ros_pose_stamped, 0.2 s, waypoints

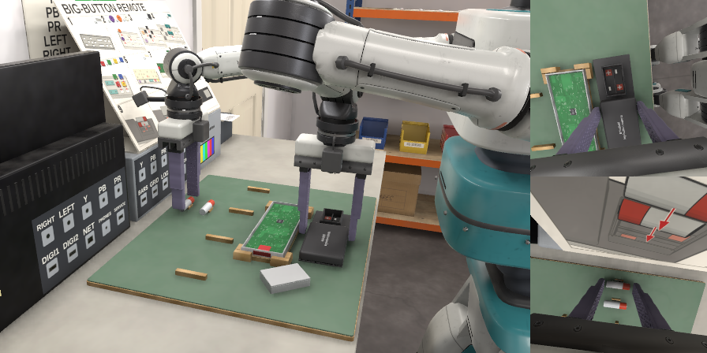R 609 -44 883, 0 0 -100, -4 -100 0, 58. L 317 7 880, 0 1 -100, -100 1 0, 76. Base. Camera 257 773 1267, 21 -91 -36, -97 -24 3
right_pose: {position: {x: 0.6091, y: -0.0436, z: 0.8828}, orientation: {x: 1.000, y: -0.019, z: 0.001, w: 0.000}}
right_gripper: {position: 0.0584}
left_pose: {position: {x: 0.3171, y: 0.0066, z: 0.8797}, orientation: {x: -0.704, y: 0.710, z: 0.002, w: 0.002}}
left_gripper: {position: 0.0764}
base: {forward: 0.0000, left: 0.0000, turn_left: 0.000}

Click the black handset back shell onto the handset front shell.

right_pose: {position: {x: 0.6090, y: -0.0436, z: 0.8808}, orientation: {x: 1.000, y: -0.019, z: 0.002, w: 0.000}}
left_pose: {position: {x: 0.3169, y: 0.0058, z: 0.8771}, orientation: {x: -0.704, y: 0.710, z: 0.002, w: 0.002}}
base: {forward: -0.0001, left: 0.0000, turn_left: 0.000}
